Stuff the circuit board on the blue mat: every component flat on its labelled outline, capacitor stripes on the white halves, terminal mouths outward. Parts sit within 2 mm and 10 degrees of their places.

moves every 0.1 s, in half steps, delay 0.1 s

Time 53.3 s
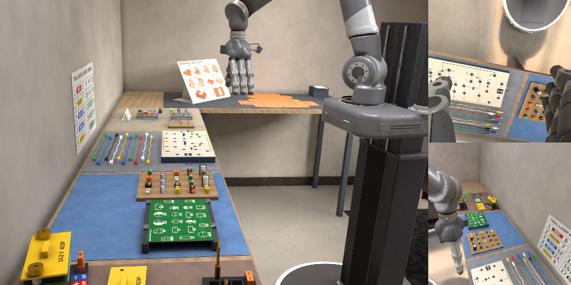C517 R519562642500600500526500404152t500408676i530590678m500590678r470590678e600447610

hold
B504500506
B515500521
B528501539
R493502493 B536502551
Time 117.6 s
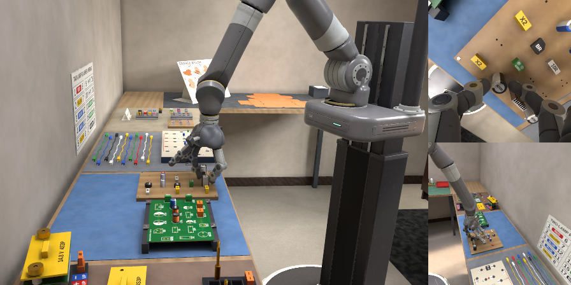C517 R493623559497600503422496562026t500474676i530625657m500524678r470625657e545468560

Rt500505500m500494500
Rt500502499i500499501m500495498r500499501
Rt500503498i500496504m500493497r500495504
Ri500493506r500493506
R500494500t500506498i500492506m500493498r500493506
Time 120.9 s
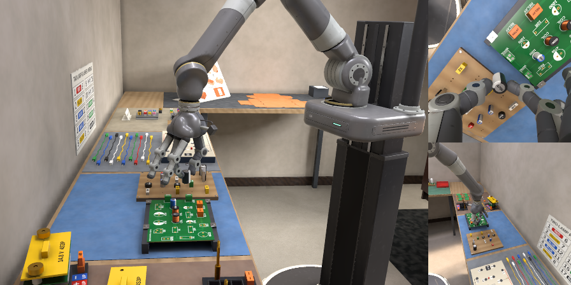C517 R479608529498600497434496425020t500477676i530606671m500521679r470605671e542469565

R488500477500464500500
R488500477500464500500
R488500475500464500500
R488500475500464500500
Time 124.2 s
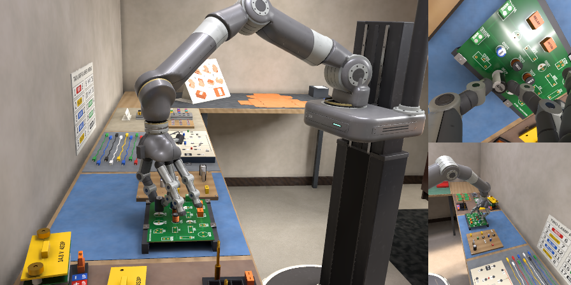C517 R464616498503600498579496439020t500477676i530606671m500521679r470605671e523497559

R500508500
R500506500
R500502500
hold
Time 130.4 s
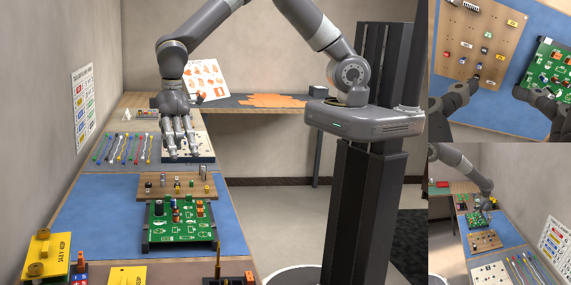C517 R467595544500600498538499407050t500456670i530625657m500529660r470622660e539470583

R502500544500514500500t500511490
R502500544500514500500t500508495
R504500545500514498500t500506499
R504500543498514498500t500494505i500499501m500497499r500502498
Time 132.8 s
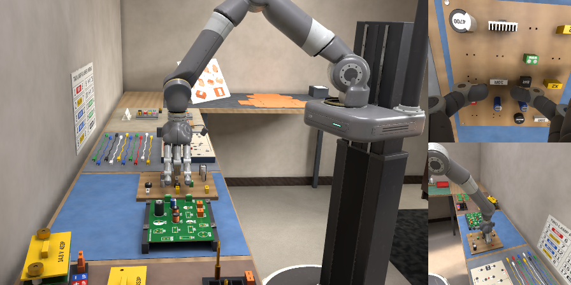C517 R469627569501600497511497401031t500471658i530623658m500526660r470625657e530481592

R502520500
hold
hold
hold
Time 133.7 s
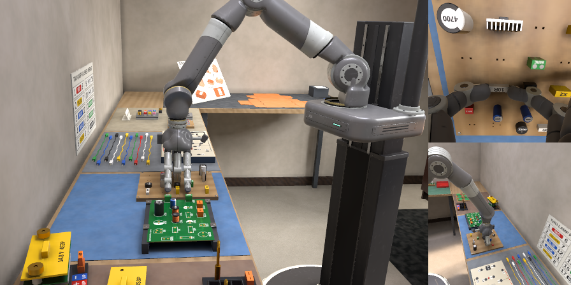C517 R469631569500600497511497401024t500474658i530623658m500522660r470625657e527484592

Rt500500499i500499501m500497499r500495504
R500498500i500497503r500493506
R500490500t500502499i500495504m500496499r500493506
R500472500r500493505
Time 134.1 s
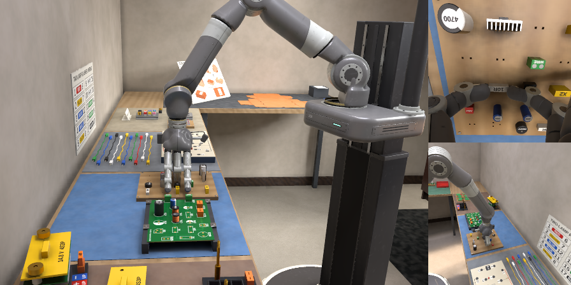C517 R469630569500600497511497401024t500474658i530622660m500521660r470620661e527484592

R500450498i500497503r500493505
R503442490i500495503r500494504
R506446474i500496503r500496503
R510462451i500499500
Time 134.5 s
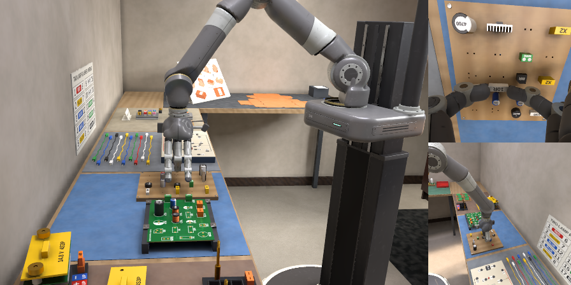C517 R470620567500600497511497401024t500474658i530614666m500521660r470613666e532478592

R515482425
R518496407e498500458
R519500399
R521500399
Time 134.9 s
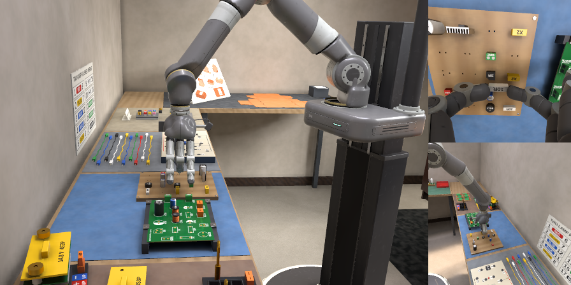C517 R473616549500600497511497401024t500474658i530611668m500521660r470611667e534475585

R521500397
R521500397
R521500399
R521500399
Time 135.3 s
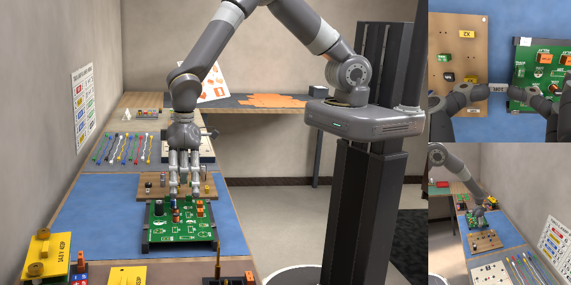C517 R478616527500600497511497401024t500474658i530611668m500521660r470611667e533477572

R521502397
R520510405
R517524419
R511526441
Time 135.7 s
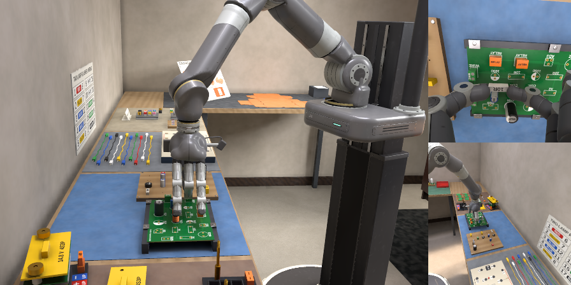C517 R482618505500600498511498401024t500474658i530611668m500521660r470611667e534480559

R507516466
R503504486
hold
R500502500
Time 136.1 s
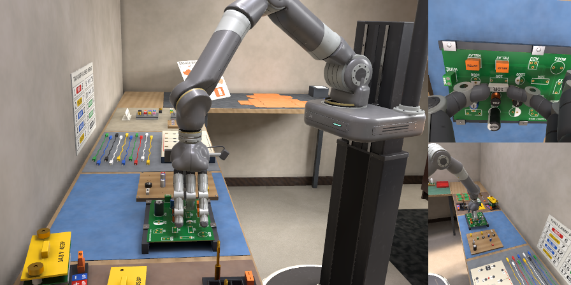C517 R483621498500600497511497401024t500474658i530611668m500521660r470611667e533484553

hold
R500500500
R500502500
R498506500
R498510500
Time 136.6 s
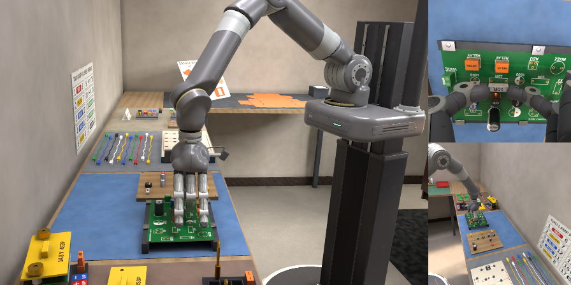C517 R483622498500600497511497401024t500474658i530611668m500521660r470611667e532485553

R500512498
R500510498
R500508500
R500508502
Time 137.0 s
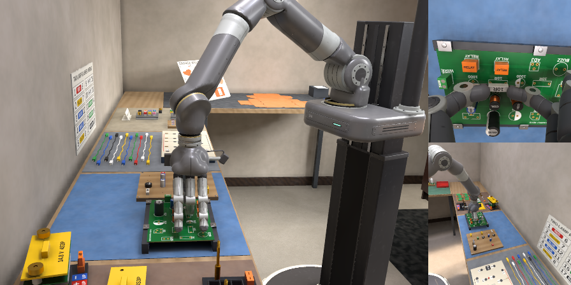C517 R483624498500600497511497401024t500474658i530611668m500521660r470611667e532487552

R500508500
R500506500
hold
hold
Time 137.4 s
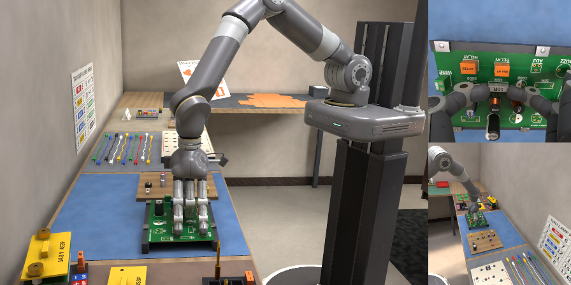C517 R483625498500600497511497401024t500474658i530611668m500521660r470611667e531487552

R500498500
hold
R500502500
R500506500
R500506500t500501500i500503498m500498499
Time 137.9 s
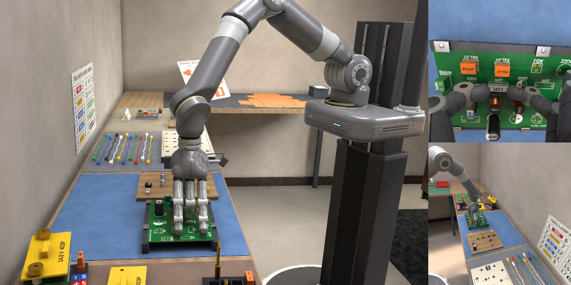C517 R483626498500600497511497401024t500474658i530611668m500521660r470611667e531487552

Rt500500501i500501500m500499500
Rt500498500m500502500
Rt500497500m500503500
Rt500496500i500498501m500504500
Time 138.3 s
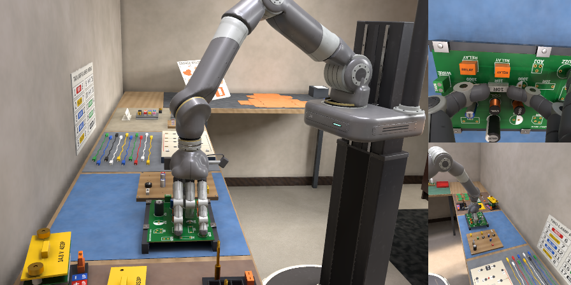C517 R483626498500600497511497401025t500473658i530611668m500521660r470611667e531488552

Rt500498500i500502499m500505500r500503498
Rt500500499i500509494m500503500r500508494
Ri500511491r500510492
R500494500t500501500i500508493r500510493
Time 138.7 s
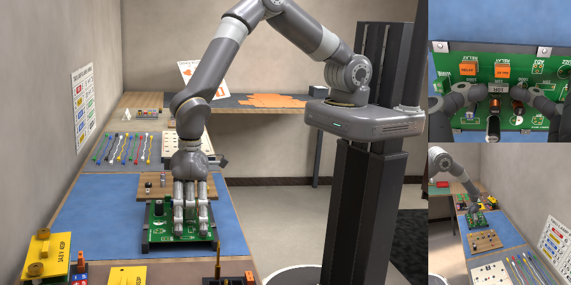C517 R483626498500600497511497401032t500471658i530616665m500526660r470615664e531488552

R500488500r500507495
R500472502500502500500i500509492r500504497
R500454504
R492452521500512500500t500505500i500507494m500495500r500500499
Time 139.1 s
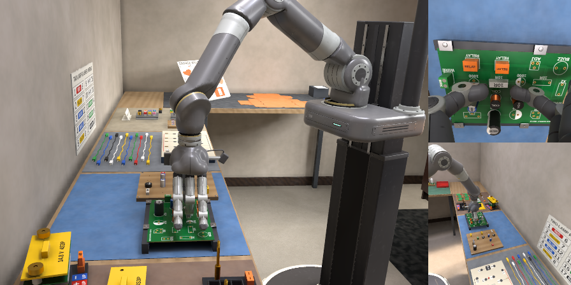C517 R483622498500600497510497401031t500471658i530619662m500526660r470624658e532486552

R480466546500526500500
R465482575500538498500t500505500m500495500
R457492601500550498500t500500499i500501499m500498499
R452498614500560500500t500500499i500498502m500497498r500502498
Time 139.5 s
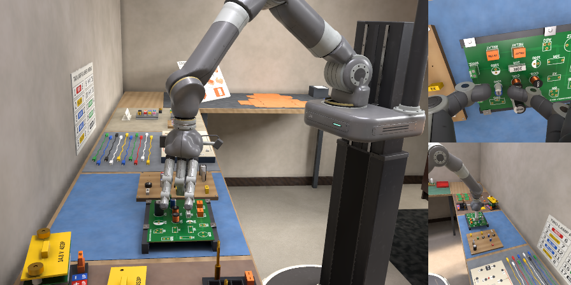C517 R478615511500600497487497401022t500476658i530624657m500521660r470620661e534480558

R450500616500562500500t500498500i500500499m500499500r500505495
R450502616500562500500t500500499i500499501m500497499r500503497
R449504618500560500500t500502501i500502498m500501501r500506494
R454514608500554500500t500502499i500502498m500498499r500505496
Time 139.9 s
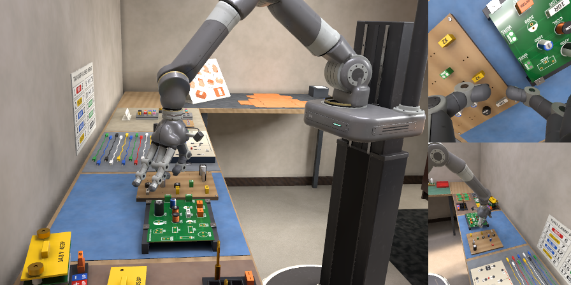C517 R466615537498600497443497418021t500475657i530621660m500519659r470618663e533478568

R462532589500546502500t500502501i500504497m500501501
R473548560500532502500t500501500i500504496r500505496
R487556531500516500500i500503497r500504496
R495548512502506500500m500501500
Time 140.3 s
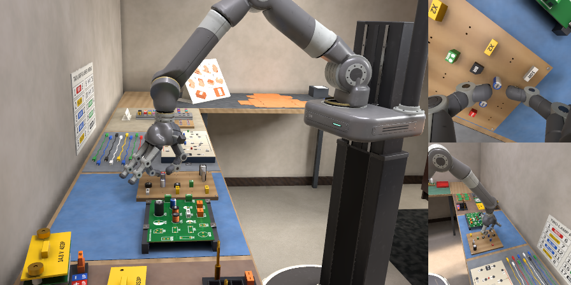C517 R459625555498600497420496440019t500477658i530624657m500520660r470623659e527485574

R500530502
R500512498r500501499
R502504500
hold
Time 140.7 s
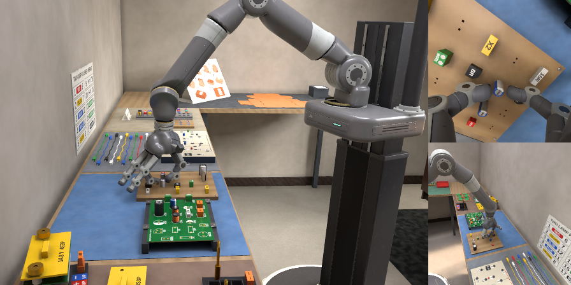C517 R459629555497600498420497441020t500477658i530624657m500520660r470625657e525487573

hold
hold
Rt500505500m500495500
hold
Rt500505500m500495500
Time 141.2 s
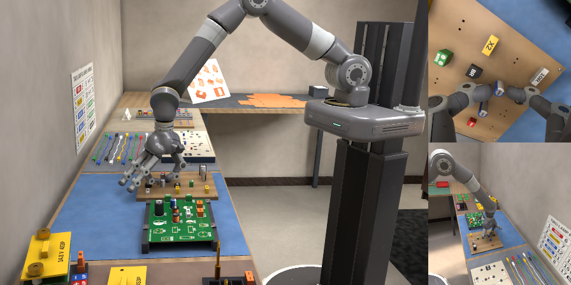C517 R459629555497600498420497440016t500479658i530624657m500518660r470625657e525487573

Rt500501500m500499500
Rt500500499i500498502m500497498r500498502
Ri500493506m500496498r500493506
R500496500t500502499m500495498r500493506
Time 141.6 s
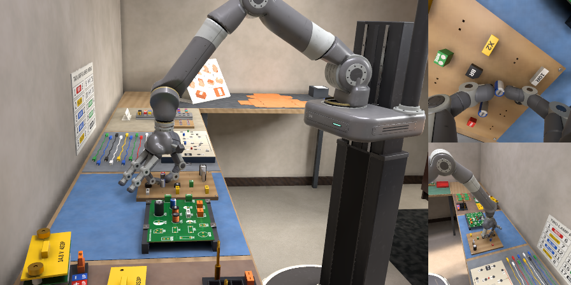C517 R459629555497600498420497440013t500480658i530624658m500517660r470624657e525487573

R500488500i500492506r500492506
R500472498i500492506m500497499r500492506
R500452498500502500500i500492506r500492506
R505448492500508500500i500492505r500492505
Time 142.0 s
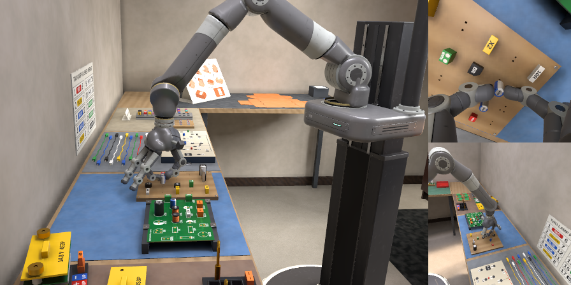C517 R459625555497600498420497441012t500480658i530614665m500516660r470614665e527485574

R512460479500520500500r500493504
R520476460500538500500
R527490440500558500500i500497502r500497502
R534498429500570500500
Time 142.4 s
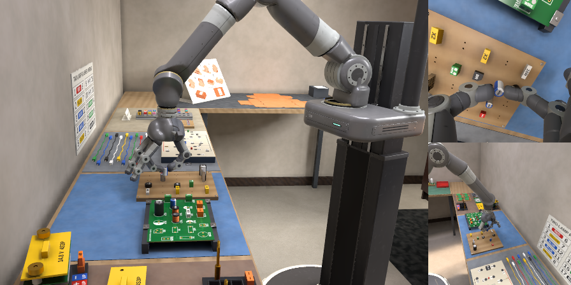C517 R462617548496600499408496460012t500480658i530607670m500516660r470606670e532479570

R537500423500576500500
R539500423500578500500
R539500423500576500500
R539500423500576500500
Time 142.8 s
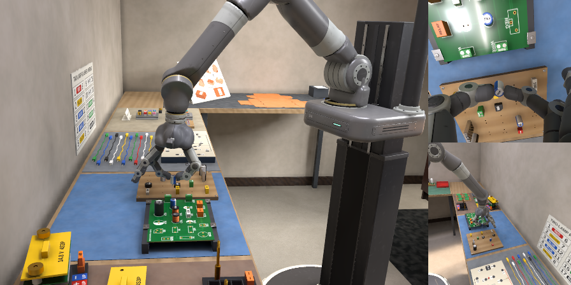C517 R471617529496600501403496526012t500480658i530605671m500516660r470605671e540478549

R539500423500576500500
R537502427500572500500
R532508435500564500500
R522512454500546500500
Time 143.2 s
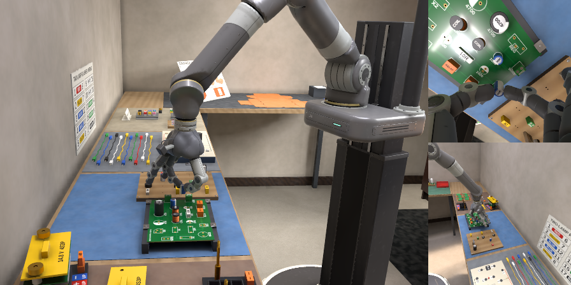C517 R479617515497600503427496569012t500480658i530605671m500516660r470605671e547479537

R512512475500526500500
R505508490500512500500
hold
R500500498498500500500
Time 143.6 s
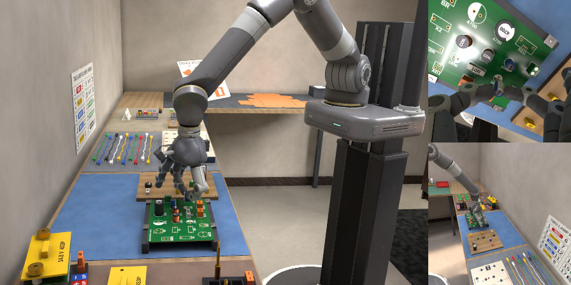C517 R481620509498600504441496581012t500480658i530605671m500516660r470605671e550482530

hold
hold
R502506500
R502510500
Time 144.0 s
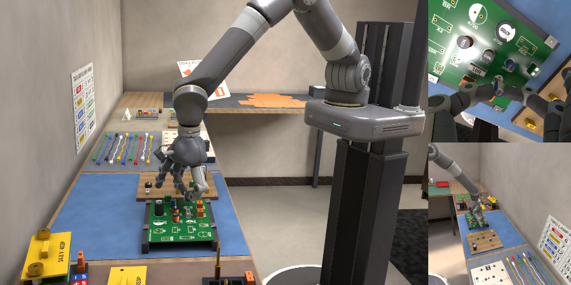C517 R481620509498600503441497581012t500480658i530605671m500516660r470605671e550482531

R500512500
R500512500500498500500
R500510500
R500508500
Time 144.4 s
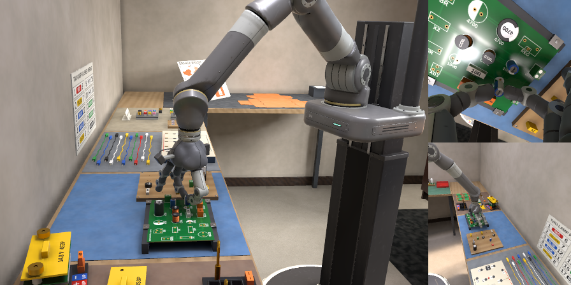C517 R481622509498600503441497580012t500480658i530605671m500516660r470605671e549483530

R500506500
R500506500
hold
hold
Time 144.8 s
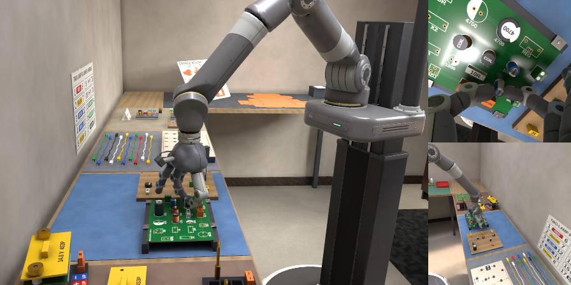C517 R481624509498600503441497580012t500480658i530605671m500516660r470605671e548484530

hold
R500504500
R500506500
R500504500t500501500m500499500
Rt500499500m500501500
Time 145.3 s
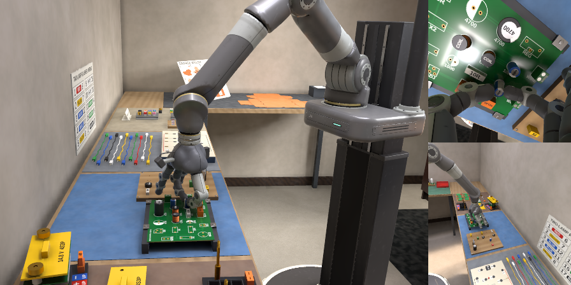C517 R481625509498600503441497580012t500480658i530605671m500516660r470605671e548485529

Rt500497500m500502500
Rt500496500m500503500
hold
Rt500499500i500505497m500503500r500505497
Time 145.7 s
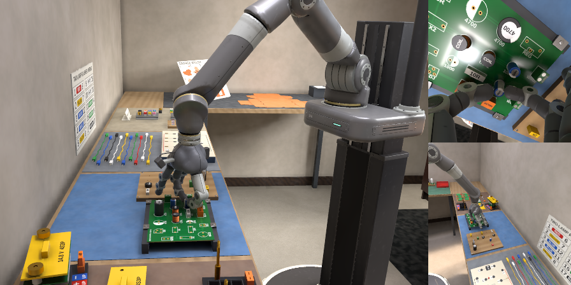C517 R481625509498600503441497580016t500478658i530605671m500518660r470605671e548485529

Ri500512492r500512492
Ri500515490r500515490
R500494500i500513490r500513490
R500482500i500508493r500508493
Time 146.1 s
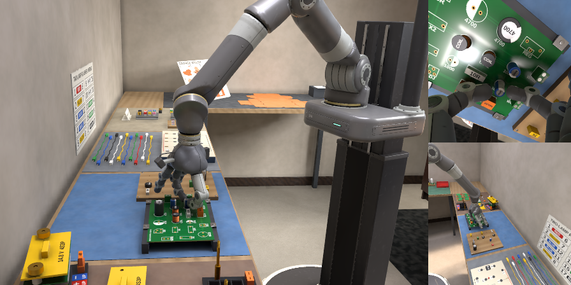C517 R481625509498600503441497580020t500477658i530615665m500520660r470615665e548485529

R500464502500502500500i500505496r500504496
R503452508500504500500t500496500m500504500r500503497
R508456525500508500500t500495500i500502498m500506500r500503497
R516470544500516498500m500505500
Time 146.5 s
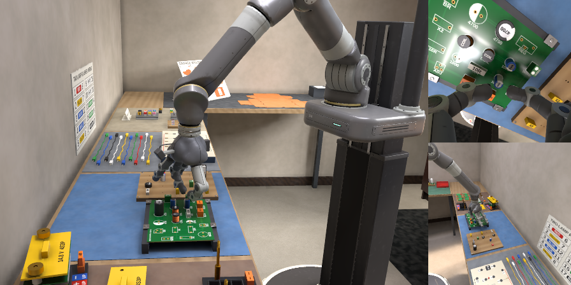C517 R481618510498600503442496581021t500477658i530624658m500521660r470619662e551480531

R522486564500526498500r500507494
R527496581502532500500
R530500589502534500500
R532502589500536500500
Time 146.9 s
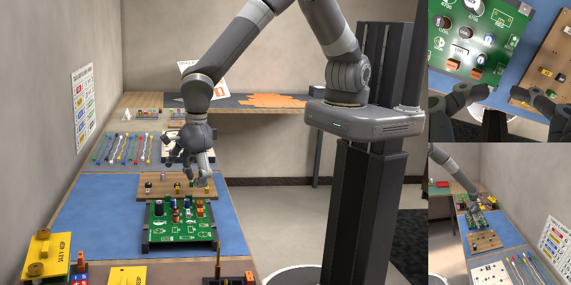C517 R486614523498600503458496591030t500472658i530624657m500526660r470621660e554473536

R531510585500534500500r500501499
R525522577502530498500
R519542556502522498500
R511558535500514500500r500501499
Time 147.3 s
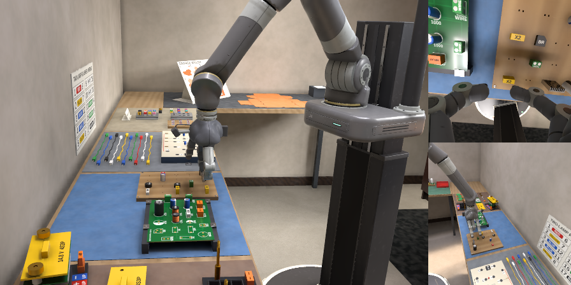C517 R493616542499600504483496598030t500472658i530624657m500526660r470624658e555469542

R507562517
R502554504r500502498e464530499
R500536500e476522500
R500518500e490512499
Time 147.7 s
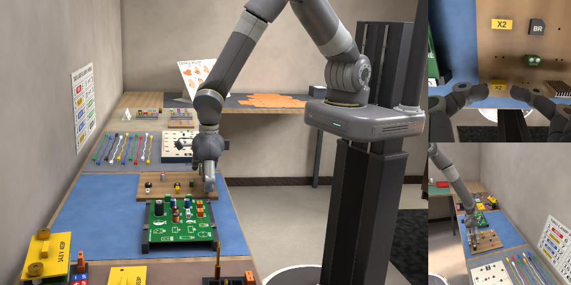C517 R495630547500600504489496599031t500472658i530624657m500526660r470623659e546477542

R500506500e496504500
Re498500500
R500500500
hold
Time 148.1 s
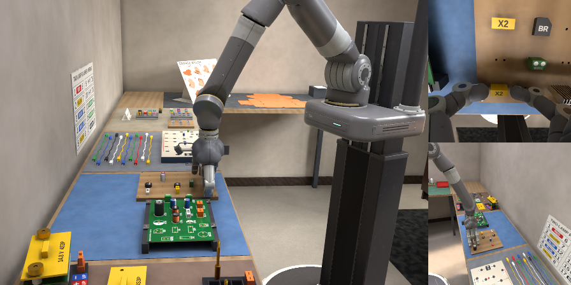C517 R495631547500600504489496599031t500472658i530624657m500526660r470623659e545477542

Rt500504500m500496500r500502498
Rt500505500m500495500
Rm500495500
Rt500504500m500495500
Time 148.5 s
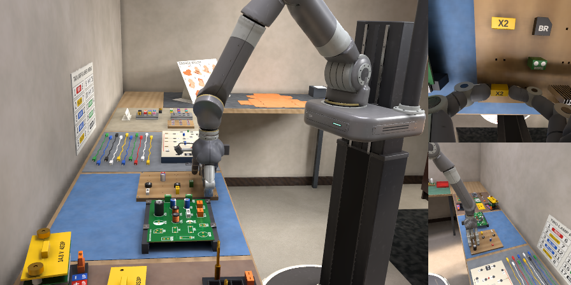C517 R495631547500600504489496599024t500475658i530624657m500523660r470622659e545477542

Rt500499500i500499501m500498499r500502498
Rt500499499i500497503r500500499
Ri500496504r500499500
R500494500t500501499i500494505m500497499
R500484500i500494505m500498499r500502499
